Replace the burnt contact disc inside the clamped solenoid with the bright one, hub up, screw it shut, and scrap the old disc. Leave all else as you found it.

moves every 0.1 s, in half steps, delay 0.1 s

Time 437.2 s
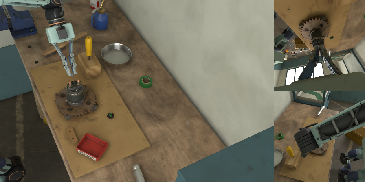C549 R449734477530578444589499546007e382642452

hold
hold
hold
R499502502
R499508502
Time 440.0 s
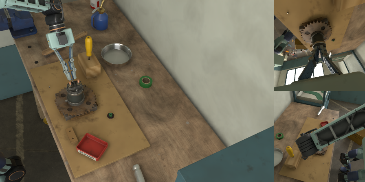C549 R448741477530578445589499546007e383644454

hold
R500502500
hold
hold
hold
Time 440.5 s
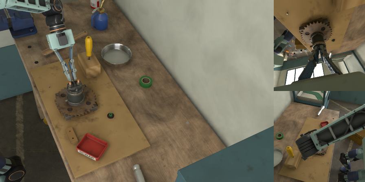C549 R449742477530578445589499546007e383644454

R500502500
R497502501
hold
R497500501
R498500499
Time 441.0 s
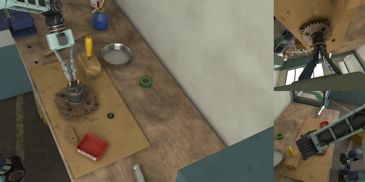C549 R448742477530578445589499546007e383645454

R497500501
R497500501
hold
hold
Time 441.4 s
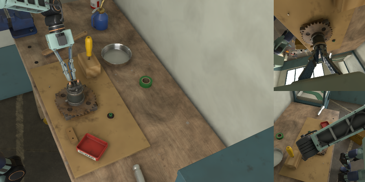C549 R448742477530578445589499546007e383644454

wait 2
R503502499
hold
R503502499
R500502500
R500502500
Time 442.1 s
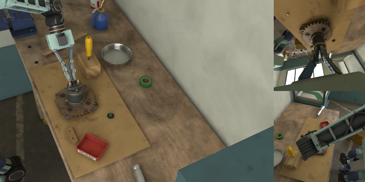C549 R448742477530578445589499546007e383645454

R500502500
R500502500
R500502500
hold
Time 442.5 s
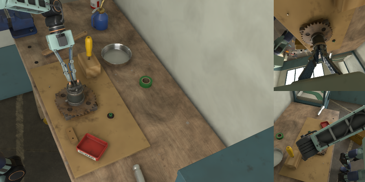C549 R448743477530578445589499546007e383645455

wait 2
R500502500
hold
R500502500
R500502500
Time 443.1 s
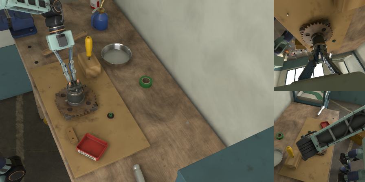C549 R448743477530578445589499546007e383645455

hold
hold
hold
R500500500500500500511
hold
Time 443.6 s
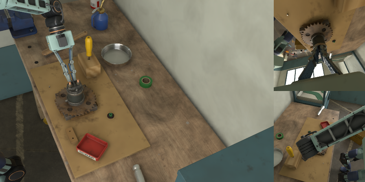C549 R448743477530578445589499546008e383645455

hold
hold
hold
hold
R497488507502500501500
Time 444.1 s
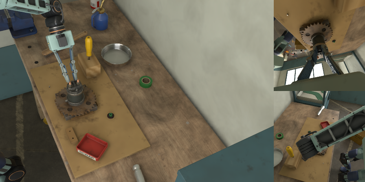C549 R448743477530578445589499546019e383645455

R496476516507500505500
R496468520516500509500
R500468517523500511500
R502466518528500516500
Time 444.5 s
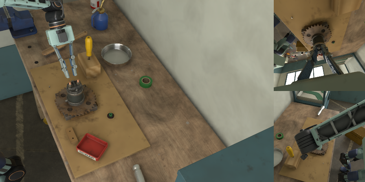C549 R447738480526583451589499546019e383643452

R505464519530500516500
R509464521528500516500
R513462522528500516500
R518460526530500516500
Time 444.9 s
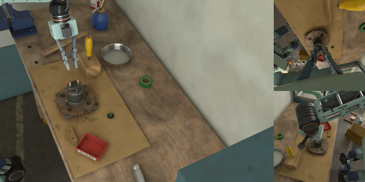C549 R449730485516594470589500546019e384638442

R521458528528498516500
R521458528528498516500
R519462527526498515500
R516470519522498511500
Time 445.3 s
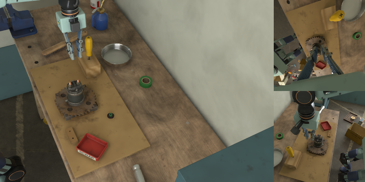C549 R453721491505600491588500547019e388636437

R510480513515500506500
R506490507507500503500
R501496503
hold
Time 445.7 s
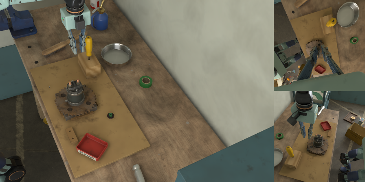C549 R455717493500600501588500547019e390636435

hold
hold
hold
R505498519500500500537
R512496541
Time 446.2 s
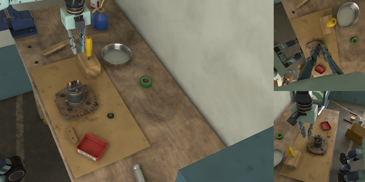C549 R455717493500600500588500547019e390636435

R518500568
R521500582
R522502586
R521502582
